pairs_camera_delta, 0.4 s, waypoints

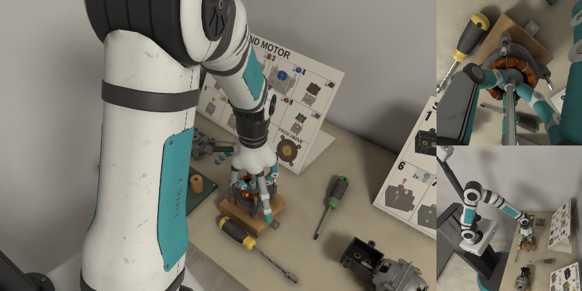R 82 88 874, 6 68 73, 84 -43 33, 19, tips 0 -17 146, 101 -33 139, 11 14 146, -10 14 146, -102 -33 138. Base. Camera 817, -6 -69 -73

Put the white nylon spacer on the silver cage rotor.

position x=-2 y=-18 z=-20 grip=+3 thumb thumb_x=+0 thumb_y=+0 thumb_z=+0 index index_x=+0 index_y=+0 index_z=+0 middle middle_x=+1 middle_y=+1 middle_z=+0 ring ring_x=-2 ring_y=+3 ring_z=+1 little little_x=+1 little_y=+0 little_z=+0 | base forward=+0 left=+0 turn_left=+0.0
